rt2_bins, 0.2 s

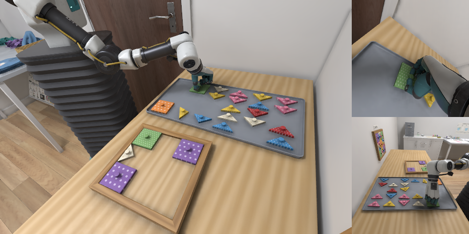R 591 -159 10, 0 0 -100, 60 80 0, 3, tips 18 33 106, 18 60 108, 6 43 74, -10 40 66, -21 39 59. Base. Camera 527 -853 440, -8 76 -65, 99 1 -11

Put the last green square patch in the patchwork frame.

0 128 128 129 128 128 128 245 128 128 128 128 128 128 128 127 126 128 128 128 128 128 127 128 128 128
